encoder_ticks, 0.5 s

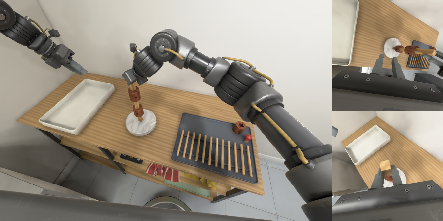R joints 83 -10 -69 72 -65 -33 105, 603 208 357, 46 53 -71, 76 -65 0, 21. L joints 125 56 -123 85 -61 29 117, 593 426 393, 27 -36 -89, -19 -93 32, 24. Torso joints 856. Base. Camera 127 7 727, 64 6 -77, 9 -100 0
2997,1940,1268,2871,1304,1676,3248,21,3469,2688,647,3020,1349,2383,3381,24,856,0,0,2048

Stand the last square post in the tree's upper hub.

2998,1937,1269,2864,1301,1681,3248,38,3469,2688,647,3021,1349,2383,3381,24,856,0,0,2048
